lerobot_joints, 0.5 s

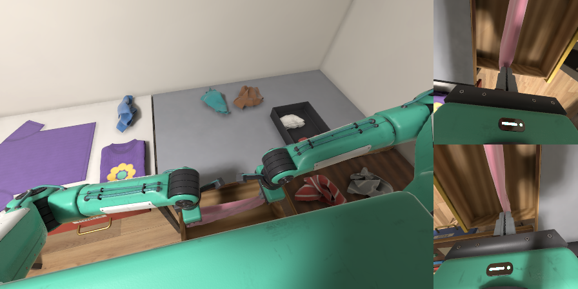R joints 77 55 -118 138 54 -72 0, 325 -222 882, 1 0 -100, 100 2 1, 2. L joints 48 23 -87 126 50 -101 10, 319 20 883, 1 0 -100, -100 -3 -1, 2. Torso joints 726. Base. Head -12 54. Camera 126 -17 1507, 57 -12 -81, -21 -98 0
{"right_j1.pos": 76.8, "right_j2.pos": 54.9, "right_j3.pos": -117.6, "right_j4.pos": 137.5, "right_j5.pos": 54.1, "right_j6.pos": -71.5, "right_j7.pos": -0.3, "right_grip.pos": 2, "left_j1.pos": 48.1, "left_j2.pos": 22.6, "left_j3.pos": -86.9, "left_j4.pos": 126.0, "left_j5.pos": 49.6, "left_j6.pos": -100.9, "left_j7.pos": 10.2, "left_grip.pos": 2, "t1.pos": 726.0, "forward.pos": 0.0, "left.pos": 0.0, "turn_left.pos": 0.0, "pan.pos": -12.1, "tilt.pos": 53.9}

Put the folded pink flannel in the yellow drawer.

{"right_j1.pos": 75.4, "right_j2.pos": 55.1, "right_j3.pos": -118.3, "right_j4.pos": 138.5, "right_j5.pos": 51.8, "right_j6.pos": -71.8, "right_j7.pos": 1.1, "right_grip.pos": 3, "left_j1.pos": 47.8, "left_j2.pos": 22.6, "left_j3.pos": -87.2, "left_j4.pos": 125.5, "left_j5.pos": 49.0, "left_j6.pos": -100.5, "left_j7.pos": 10.0, "left_grip.pos": 3, "t1.pos": 726.0, "forward.pos": 0.0, "left.pos": 0.0, "turn_left.pos": 0.0, "pan.pos": -12.1, "tilt.pos": 53.9}
